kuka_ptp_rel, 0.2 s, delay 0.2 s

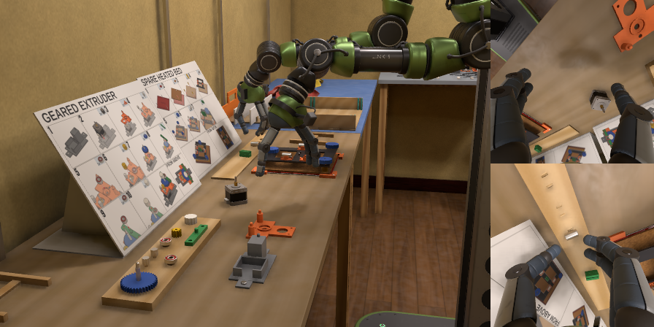R joints -12 10 76 -22 -55 -142, 570 -150 60, -4 2 -100, -95 32 4, 34, tips 0 -26 145, 12 25 147, -12 25 146. L joints 13 -21 113 -23 -58 -142, 369 327 97, 0 0 -100, 71 71 0, 122, tips 0 70 146, 12 -69 147, -12 -69 147. Torso joints 788. Base. Camera 146 1482 444, 26 -93 -28, -97 -26 -2

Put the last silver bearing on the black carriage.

R: PTP_REL {A1 -0.03, A2 0.52, A3 -2.75, A4 -0.75, A5 2.05, A6 1.17}
R: GRIP(34.4)
